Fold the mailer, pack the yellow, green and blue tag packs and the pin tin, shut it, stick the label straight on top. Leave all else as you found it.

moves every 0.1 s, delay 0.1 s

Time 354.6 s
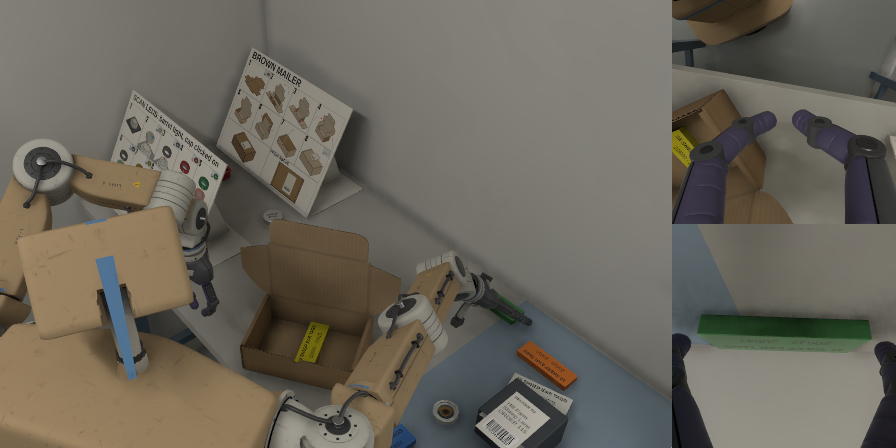C541 R588796524553571546435500576126t500417641i500583641e528729443 L432767493500600500421500561012t500515646i500486647e381679484

R497497497
hold
hold
hold
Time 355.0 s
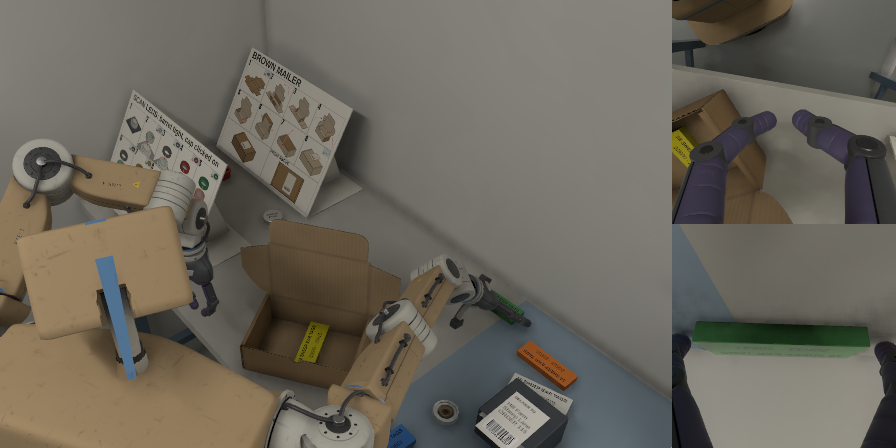C541 R588797524553571546435500576126t500417641i500583641e525732443 L432767493500600500421500561012t500515646i500486647e381679484

hold
Rt500512505i500488505
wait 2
Rt500505502i500490502
hold
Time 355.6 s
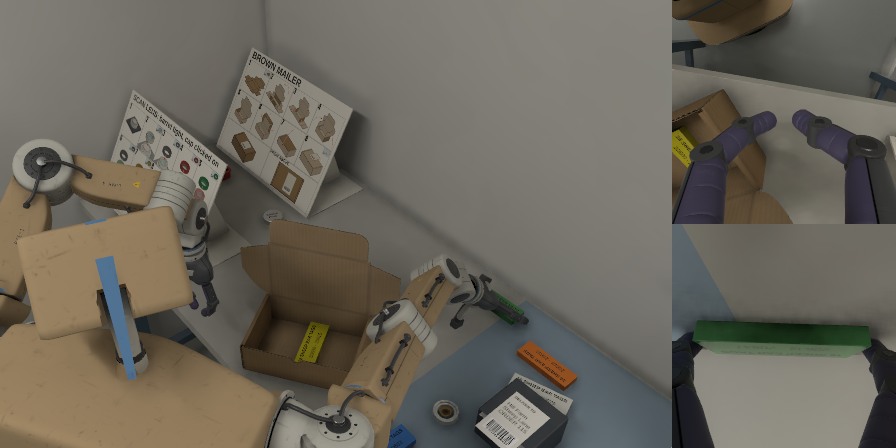C541 R588797524553571546435500576126t500426645i500573646e525732443 L432767493500600500421500561012t500515646i500486647e381679484

Rt500505501
Rt500508500i500495500
Rt500510500i500495500
Rt500501500i500498500
